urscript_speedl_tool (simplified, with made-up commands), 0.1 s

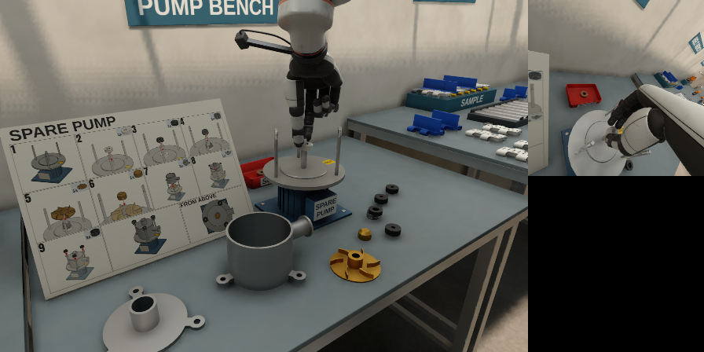R 78 232 746, -1 100 2, 26 -1 97, 18, tips 21 47 177, 33 84 178, 9 89 180, -14 57 94, -30 55 84. Base. Camera 426, -1 41 91, 100 1 0

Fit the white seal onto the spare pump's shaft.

speedl(in_tool([-0.011, -0.006, -0.025, 0.05, -0.05, 0.00]), a=5)
rq_move(215)
set_thumb([0.000, -0.014, 0.001])
set_index([0.000, 0.012, 0.003])
set_middle([0.001, 0.014, -0.008])
set_ring([0.000, 0.000, 0.000])
set_little([0.000, 0.000, 0.000])
set_base([0.000, 0.000, 0.00])
